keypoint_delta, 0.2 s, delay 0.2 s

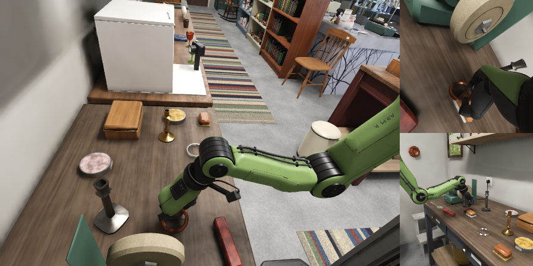R 1 532 306, 9 95 30, -86 22 -46, 9, tips 18 30 107, 18 65 108, 6 44 74, -10 40 66. Camera 1442, 7 64 76, 99 -10 0

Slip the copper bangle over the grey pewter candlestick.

R497495511504510460489505469t500500499i500500500m500500500r500500500
